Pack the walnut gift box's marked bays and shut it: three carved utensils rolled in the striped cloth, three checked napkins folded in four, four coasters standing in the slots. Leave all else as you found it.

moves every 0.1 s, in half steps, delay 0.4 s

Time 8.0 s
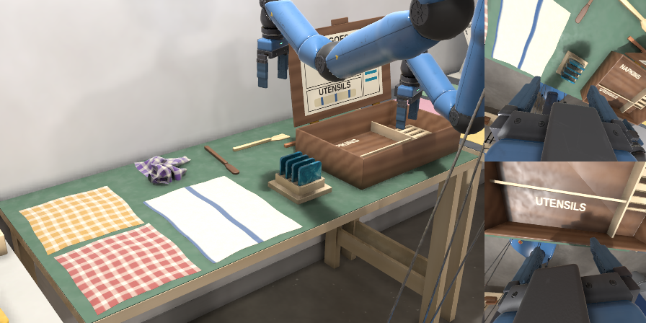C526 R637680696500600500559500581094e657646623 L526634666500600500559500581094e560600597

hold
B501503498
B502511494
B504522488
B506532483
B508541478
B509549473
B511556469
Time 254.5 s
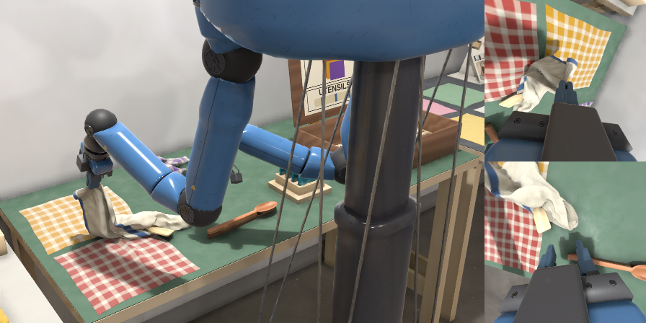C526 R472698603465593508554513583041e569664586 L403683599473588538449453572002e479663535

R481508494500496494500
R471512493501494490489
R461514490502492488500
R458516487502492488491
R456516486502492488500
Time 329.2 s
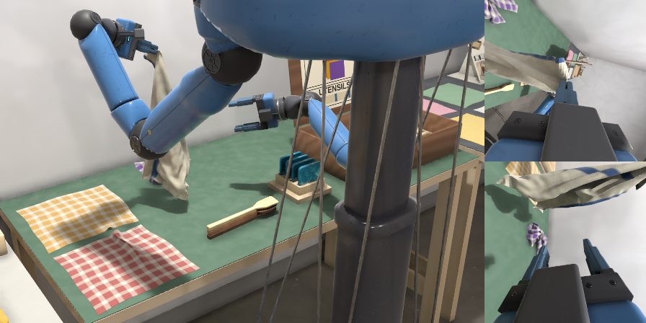C526 R496660664404521516479402503068e586666584 L444604646557543569528410534002e450636567

R498498499496500499500
R496498499492500498500
R492498498484500497500
R489496496476500497500
R485496495470500495500
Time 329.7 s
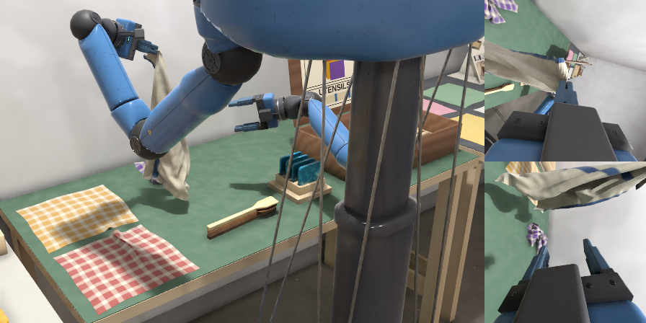C526 R496660664404521516479402504068e586666584 L444604646557543569528410534002e450636567

R483496495468502494500
R483496493466502496500
R485496493464502495500
R485494495464500495500
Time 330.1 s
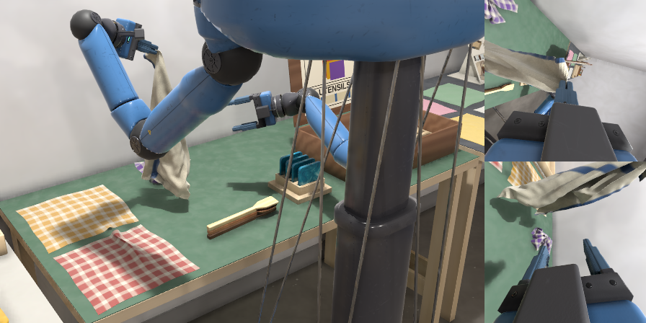C526 R494659664404525513477404518068e585666587 L444604645557543569528410534002e450636567

R483494495466500496500
R483496493466500494500
R483496493466502494500
R483494493466502496500
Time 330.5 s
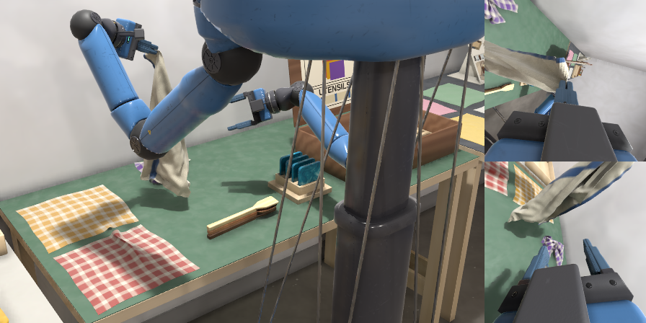C526 R490658663405532507474413543068e582665591 L444604645557543569528410534002e450636567

R483494493464500495500
R483494493464500495500
R483494493466502494500
R483494495466502494500
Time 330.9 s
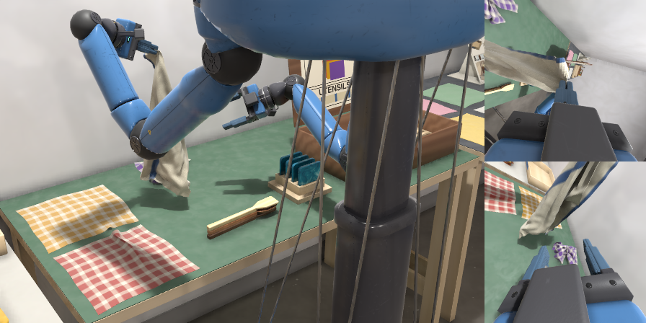C526 R486657661407536499472429564068e579664597 L444604646557543569528410534002e450636567

R483492495466500496500
R483492493466500496500
R483492493466502496500
R483494493466502494500
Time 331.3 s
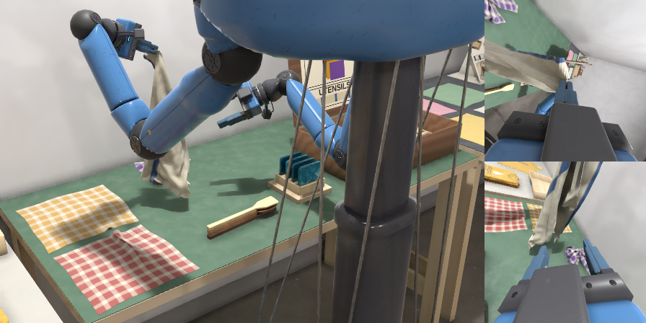C526 R482656660408538490470450581068e575663602 L444604646557543569528410534002e450636567

R485492493466500494500
R487492494468500496500
R487494496473502498500
R490496497482500497500
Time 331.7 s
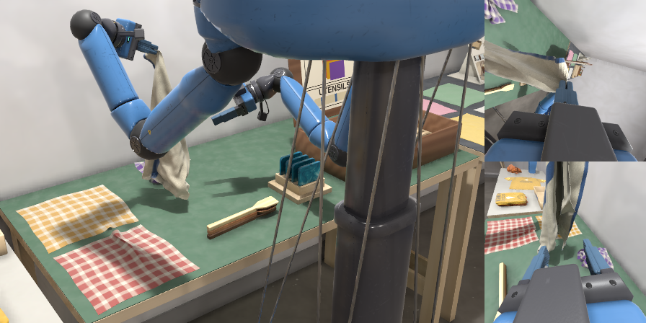C526 R479655659409537480470474592068e572662606 L444604646557543569528410534002e450636567

R497498497488500498500
R499498497
hold
hold
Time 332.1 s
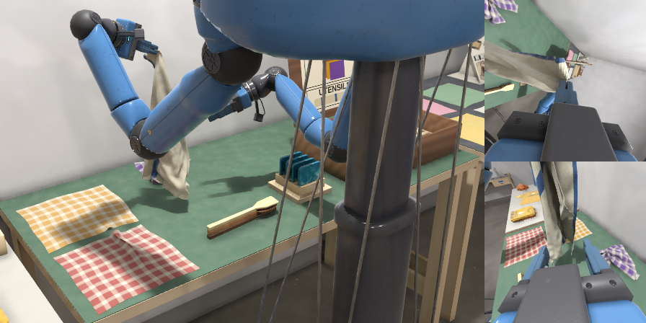C526 R475654658410534473470496595068e569660610 L444604646557543569528410534002e450636567

hold
hold
hold
hold
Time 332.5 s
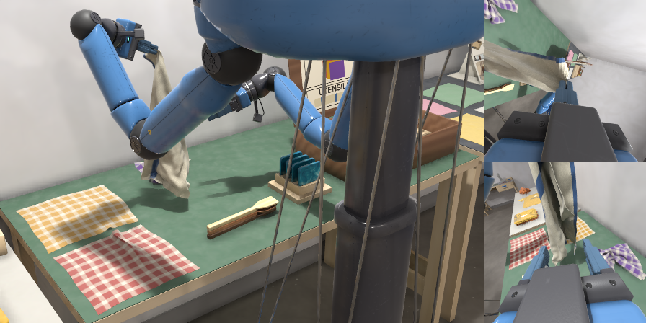C526 R475653657410534472470500595068e569660610 L444604646557543569528410534002e450636567

hold
hold
hold
hold
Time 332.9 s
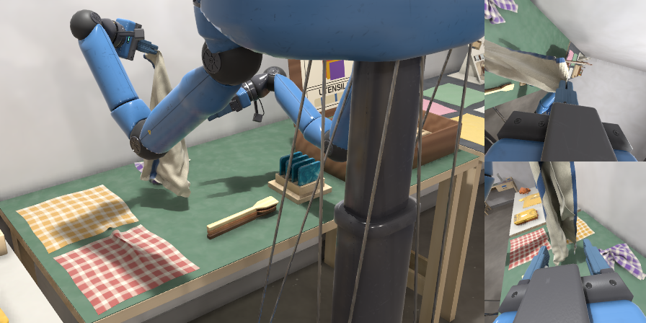C526 R475653657410534472470500595068e569660610 L444604646557543569528410534002e450636567

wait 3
R497498501500498500500
R495496503499494502496
R490496505497488503500
R487494509497482503493
R481492513497478503495
R479492514496476505493
R479492512496476507500
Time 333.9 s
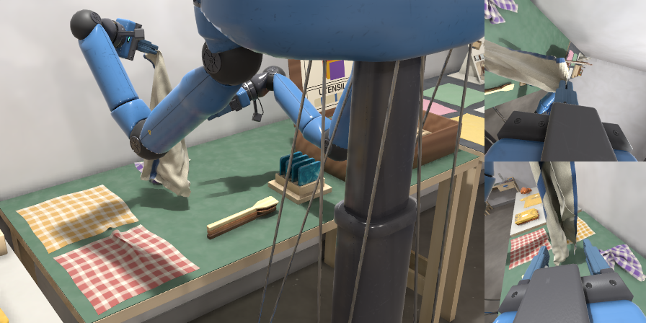C526 R474653658411533470468500595068e568659612 L444604645557543569528410534002e450636567

R482490511496476507494
R482490511498474506500
R481490513498474506497
R482492511496478505500
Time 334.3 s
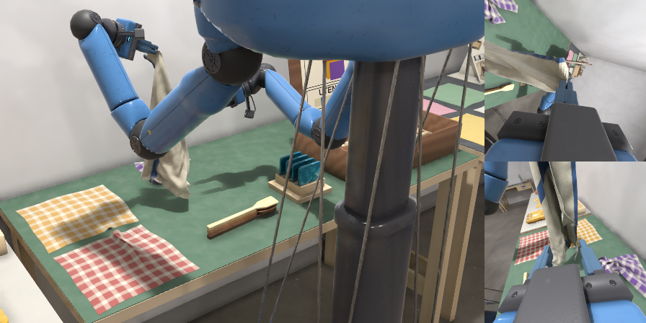C526 R471652660416529455453501588054e562654621 L444604646557543569528410534002e450636567

R484492510497482503500
R492494506499486502500
R495494503499492502500
hold
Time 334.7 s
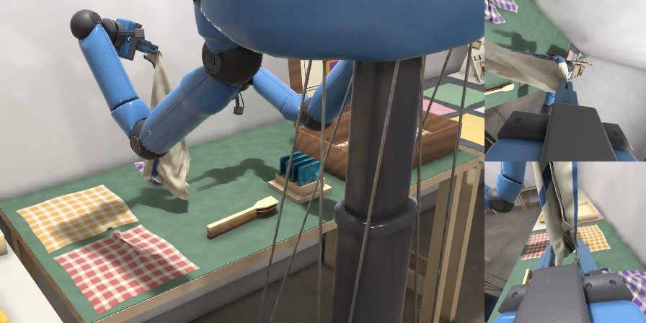C526 R466650663425524439437500577045e554644633 L444604645557543569528410534002e450636567

hold
hold
hold
hold
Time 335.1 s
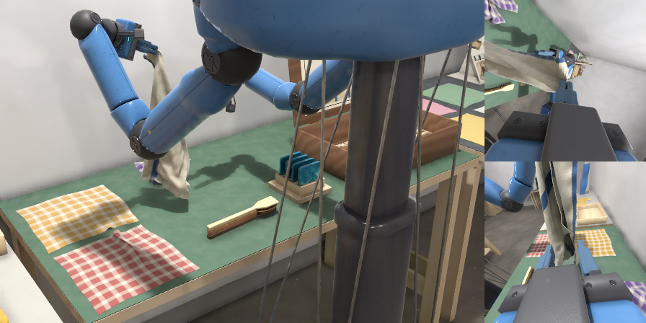C526 R464649665431521430429500570045e549636639 L444604646557543569528410534002e450636567

hold
hold
hold
hold
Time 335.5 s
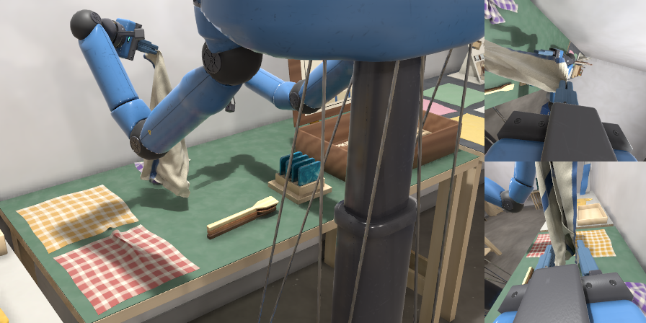C526 R464649665431521430429500570045e549636639 L444604646557543569528410534002e450636567

hold
R498500499
R494500498500498500497
R487500494499496502500
R481500492
R478500489497498501500
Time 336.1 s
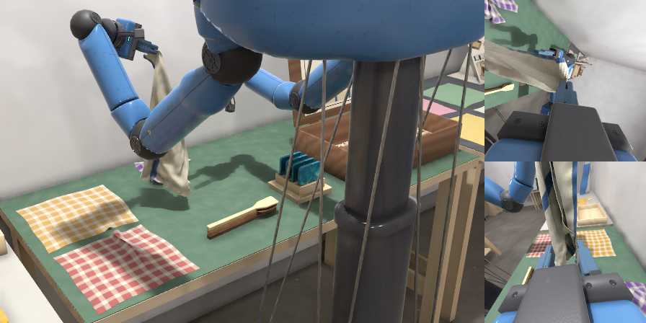C526 R464649665431521430429500570045e549636639 L444604646557543569528410534002e450636567

R476502489497496501500
R474500488499496502500
R474500488499496502500
R474502488498496499500
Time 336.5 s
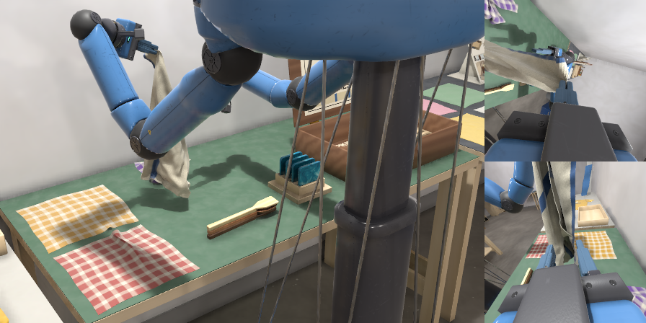C526 R461649664433520429427500569042e547634640 L444604646557543569528410534002e450636567

R477502487500496500500
R478502485
R481502481500498500500
R481502480
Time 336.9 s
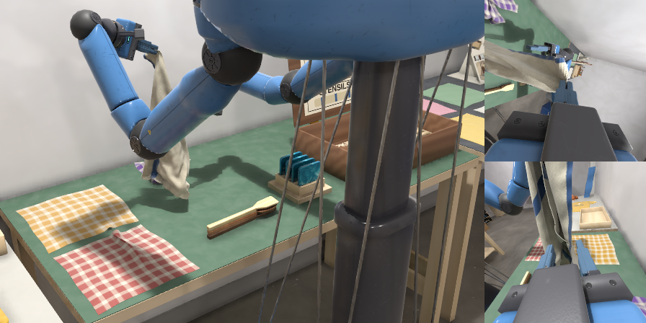C526 R455649661435518426425500566042e542630641 L444604646557543569528410534002e450636567

R484502478
R486502479
R487502481
R491502489
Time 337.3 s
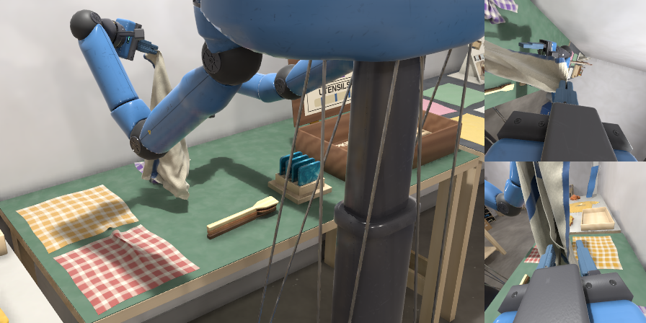C526 R450650657436517425424500564042e538626641 L444604646557543569528410534002e450636567

R494502494
hold
hold
hold
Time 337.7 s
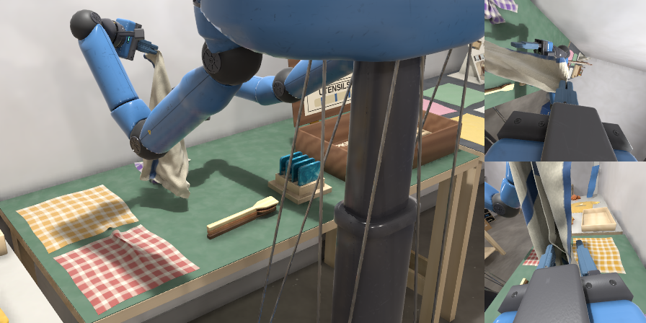C526 R447651653436518425424500565042e537628639 L444604646557543569528410534002e450636567

hold
hold
hold
hold
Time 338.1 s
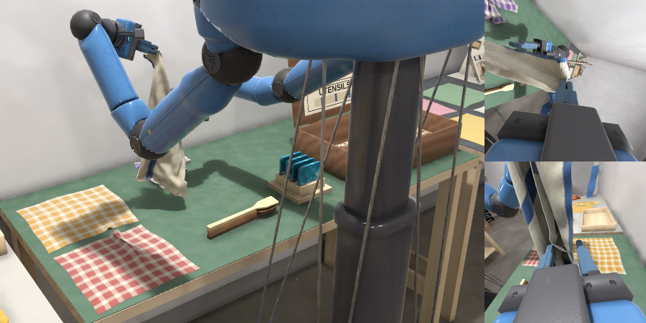C526 R446651653436518425424500565042e536627638 L444604646557543569528410534002e450636567

hold
hold
hold
hold
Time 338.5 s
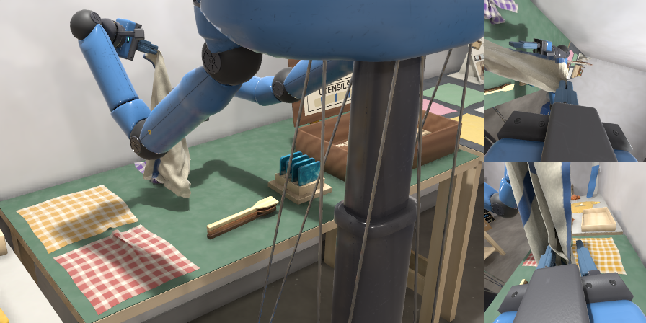C526 R446651653436518425424500565042e536627638 L444604646557543569528410534002e450636567

hold
hold
hold
hold
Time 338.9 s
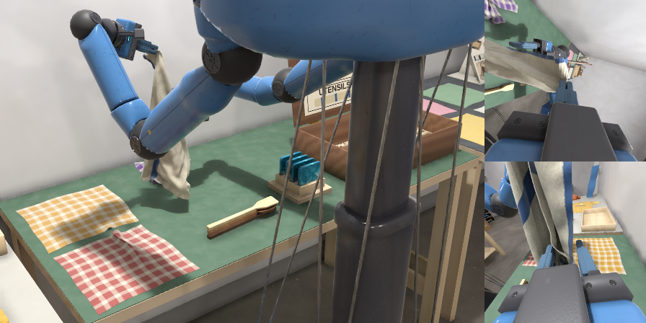C526 R446651653436518425424500565042e537627638 L444604646557543569528410534002e450636567

hold
hold
hold
hold
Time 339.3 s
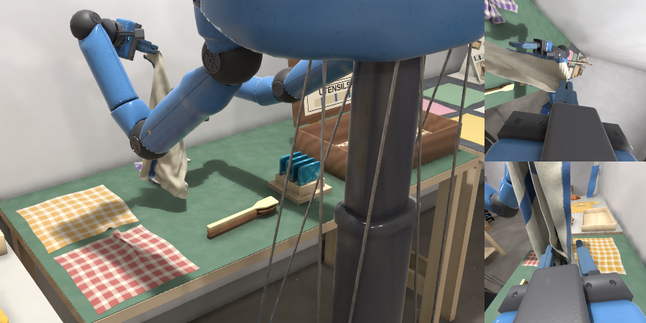C526 R446651653436518425424500565042e537627638 L444604646557543569528410534002e450636567

hold
hold
hold
hold
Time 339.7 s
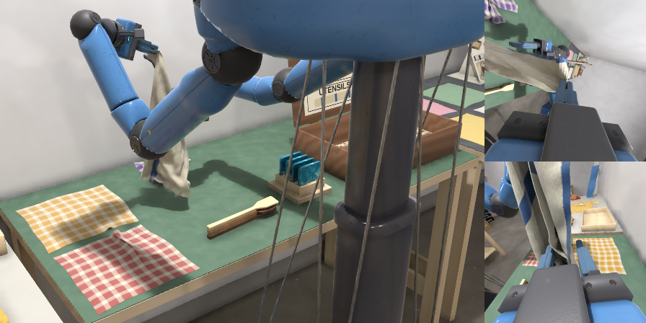C526 R446651653436518425424500565042e537627638 L444604646557543569528410534002e450636567

hold
hold
hold
hold
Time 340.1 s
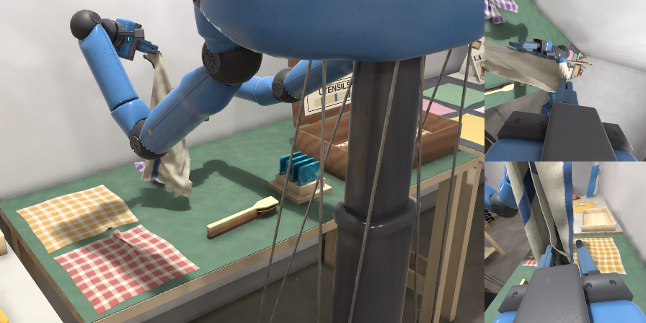C526 R446651653436518425424500565042e537627638 L444604646557543569528410534002e450636567

hold
hold
hold
hold
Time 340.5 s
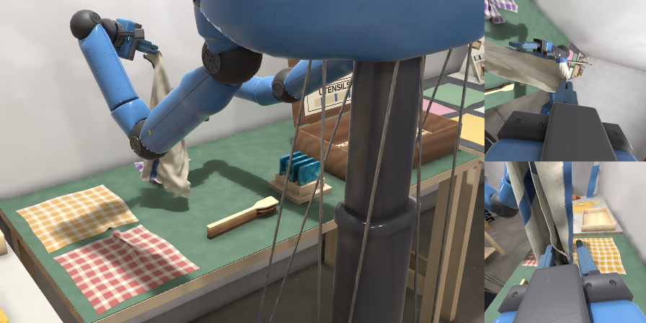C526 R446651653436518425424500565042e537627638 L444604646557543569528410534002e450636567

hold
hold
hold
hold
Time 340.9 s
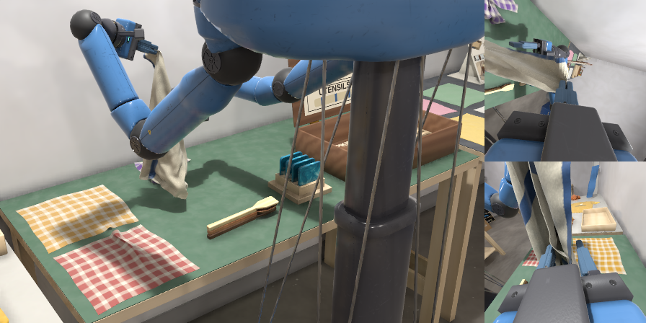C526 R446651653436518425424500565042e537627638 L444604646557543569528410534002e450636567

hold
hold
R503498497500500500494
R504500493
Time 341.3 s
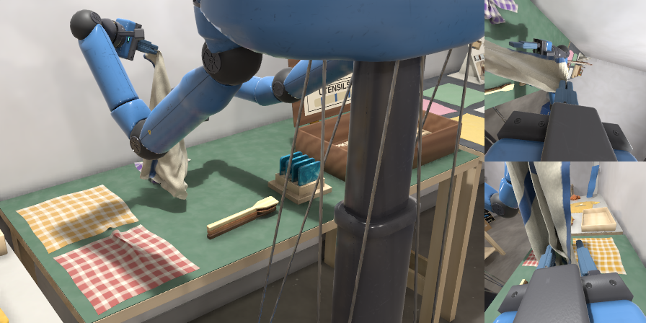C526 R446651653436518425424500565042e537627638 L444604646557543569528410534002e450636567

R504500493
R504498493
R504500493500500500494
R504500493
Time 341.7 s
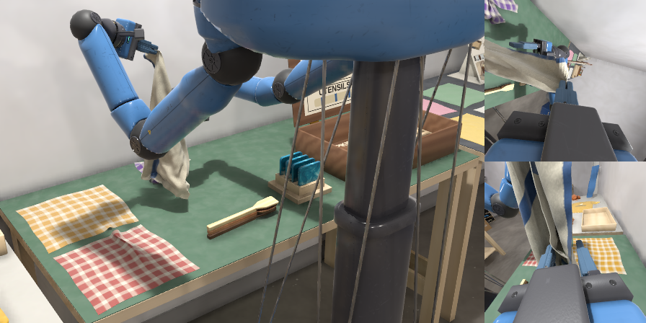C526 R446651652436518425424500565042e537628638 L444604646557543569528410534002e450636567

R504498495499500502494
R502500494
R501500496500500500494
R501500496
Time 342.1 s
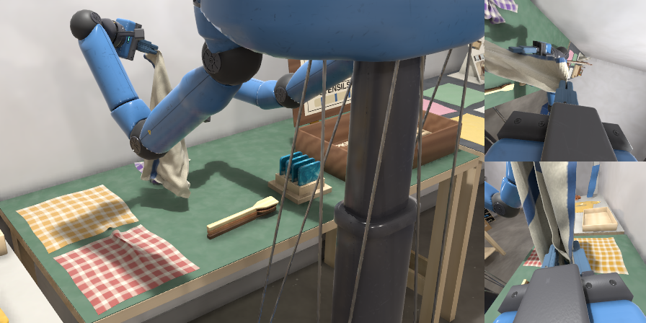C526 R447651651436518425424500565030e538631636 L444604646557543569528410534002e450636567

R501500496500500500494
hold
R501500498500500500496
hold
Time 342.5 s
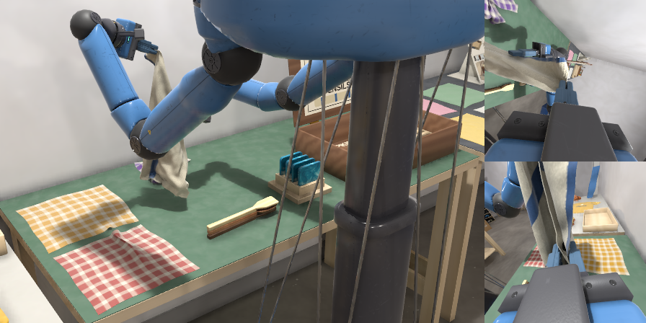C526 R448651650436517425424500565018e539632635 L444604646557543569528410534002e450636567

R500498500500500500497
hold
hold
hold
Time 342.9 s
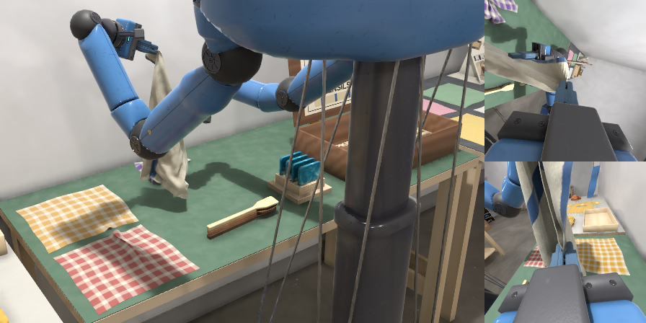C526 R448651649436517425424500565007e539633635 L444604646557543569528410534002e450636567

R500500500500500500522
R499500502
R498500506
R501498509
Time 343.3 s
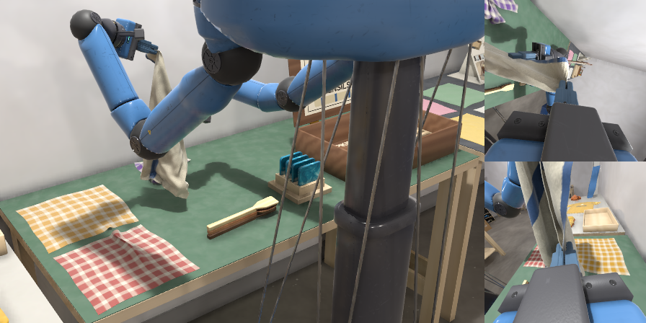C526 R448651650436517425424500565006e539633635 L444604646557543569528410534002e450636567

R507496513
R510496516
R513494519
R517494520
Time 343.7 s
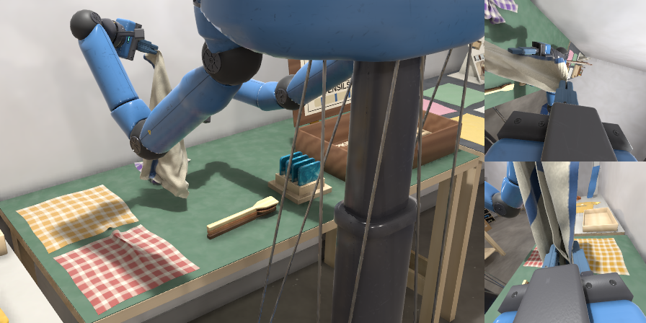C526 R447651650436517425424500565028e538632636 L444604646557543569528410534002e450636567

R517496518
R516496515
R511496512
R506498508
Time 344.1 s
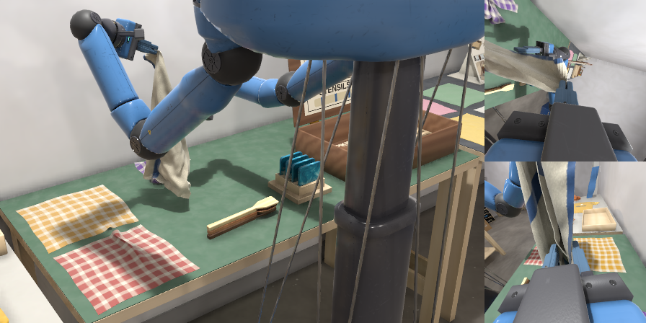C526 R450650654436517425424499565028e539630638 L444604646557543569528410534002e450636567

hold
hold
R501498498
hold
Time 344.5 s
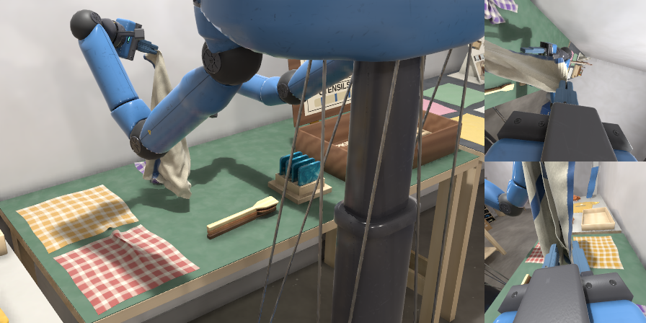C526 R453649657436517425424500565028e540629640 L444604646557543569528410534002e450636567

hold
hold
hold
hold
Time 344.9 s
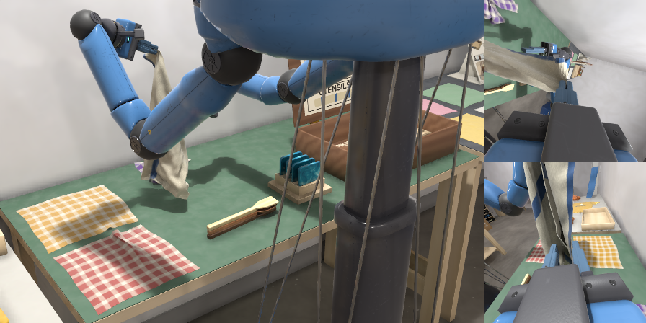C526 R453649658436517425424500565028e540629640 L444604646557543569528410534002e450636567

hold
hold
hold
hold
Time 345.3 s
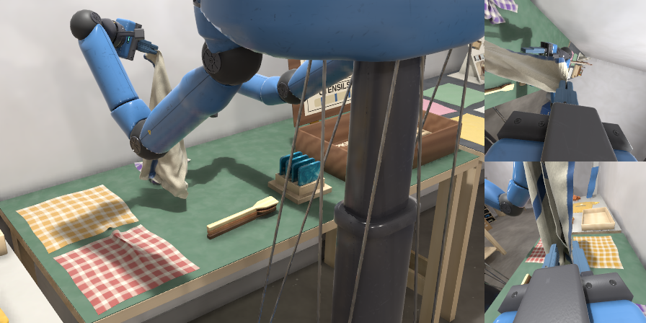C526 R453649658436517425424500565028e540629640 L444604646557543569528410534002e450636567

hold
hold
hold
hold
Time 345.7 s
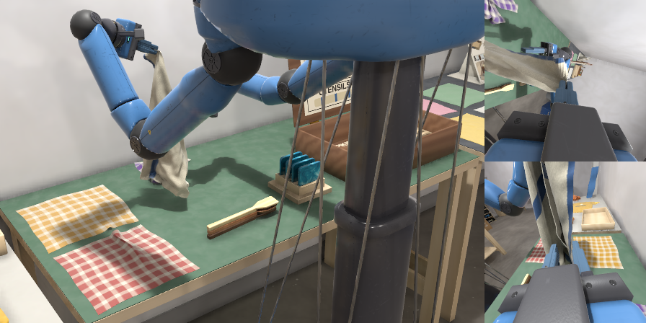C526 R453649658436517425424500565028e540629640 L444604646557543569528410534002e450636567

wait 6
R502496501
R504492501499500502497
R506488502497500501500
R508482502496500501496
R508476502497500503500
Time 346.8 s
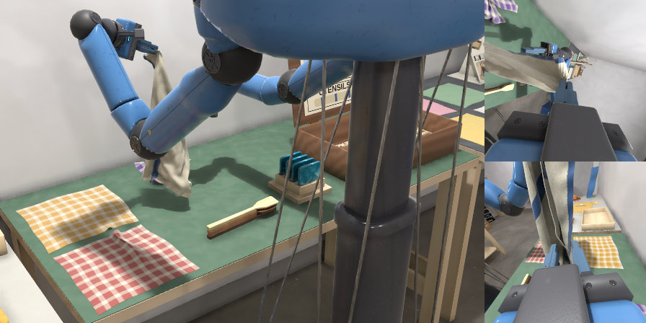C526 R453649658436517425424500565028e540629640 L444604646557543569528410534002e450636567

R508474500
R505474497
R503472497
R502470494
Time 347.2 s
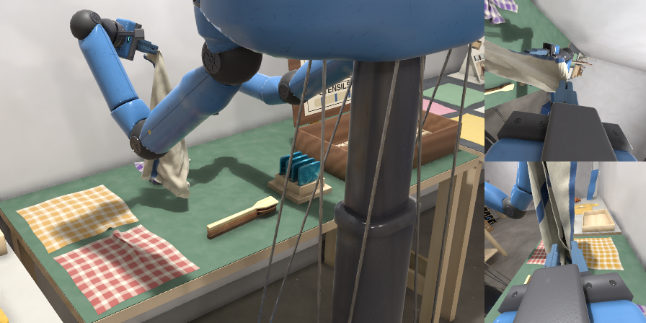C526 R454646658436515425424500565024e541630640 L444604646557543569528410534002e450636567

R502472492
R499478489497500501500
R493486487
R490494486500500500500
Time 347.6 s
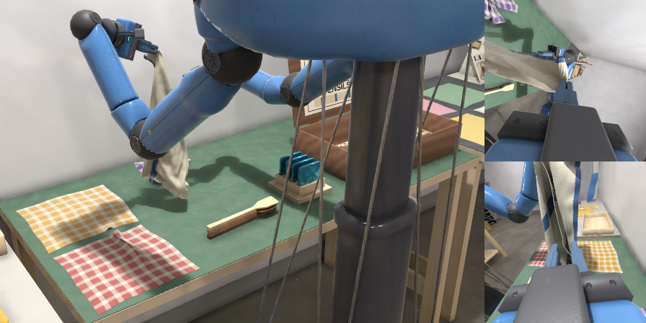C526 R455640658436514425424499565024e542631639 L444604646557543569528410534002e450636567

R488498486
R491500489
R494500492
hold
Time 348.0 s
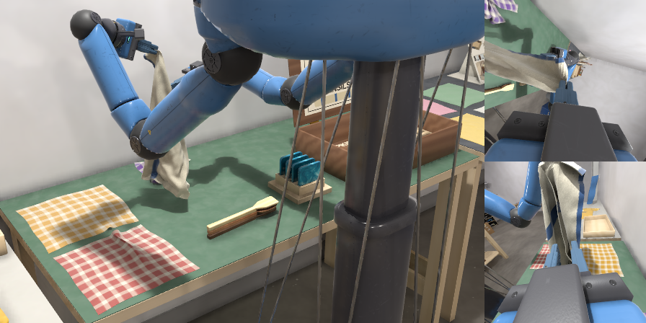C526 R454636656436513425424500565024e542633638 L444604646557543569528410534002e450636567

hold
hold
hold
hold
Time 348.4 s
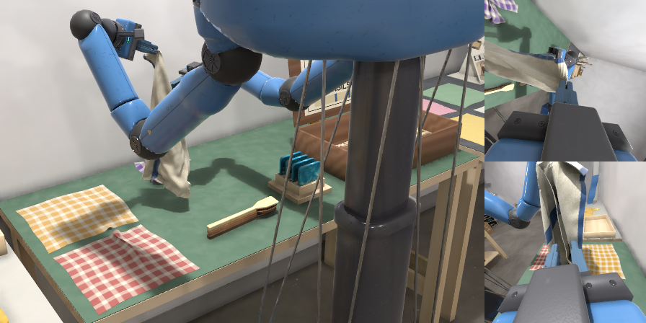C526 R452636653436514425424500565024e541633637 L444604646557543569528410534002e450636567

hold
hold
hold
R501500498
R497500497
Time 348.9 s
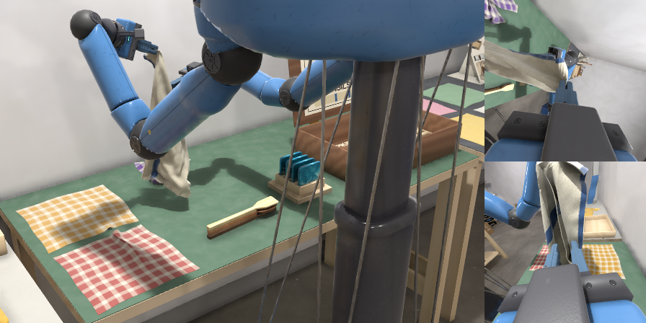C526 R452636653436514425424500565024e541633637 L444604646557543569528410534002e450636567

R494502492
R493502489500500500497
R490502486
R488500486500500500496
R490502486
R491502489
R494500492
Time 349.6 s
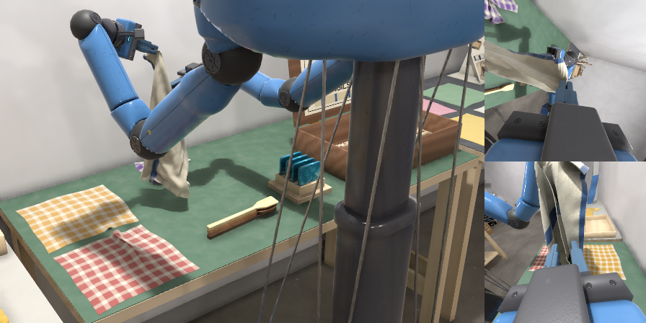C526 R451637652436514425424500565024e541634636 L444604646557543569528410534002e450636567

R497500495
hold
R501500498
hold
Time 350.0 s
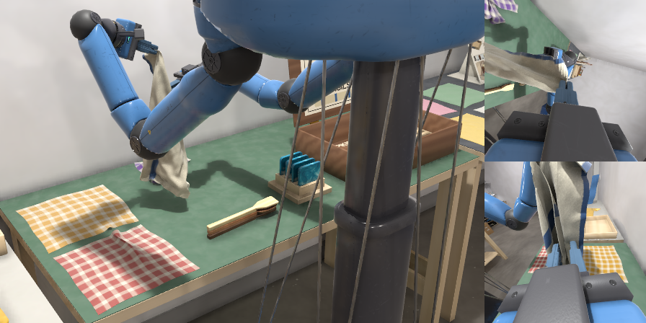C526 R448637649436514425424500565020e540634634 L444604646557543569528410534002e450636567

hold
R501500498500500500494
hold
hold
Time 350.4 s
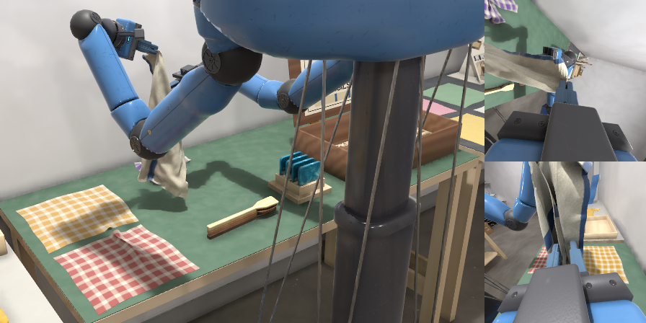C526 R448637649436514425424500565020e540634634 L444604646557543569528410534002e450636567

R500498500
R500498500500500500495
hold
R500500500500500500497
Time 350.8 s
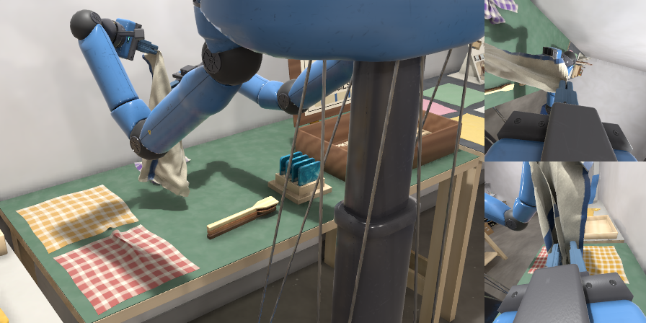C526 R448637649436514425424500565020e540634634 L444604646557543569528410534002e450636567

hold
R502498501500500500497
hold
R501500498
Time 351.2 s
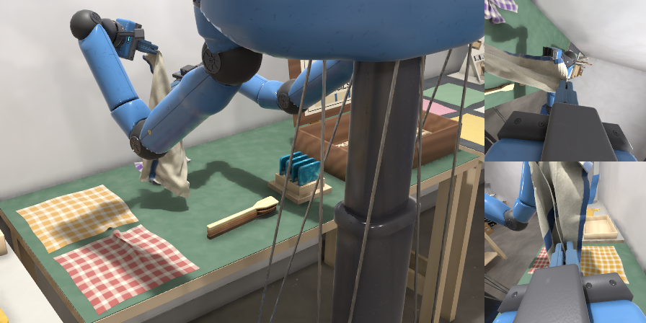C526 R448637649436514425424500565008e540634634 L444604646557543569528410534002e450636567

R501500498500500500504
hold
hold
hold
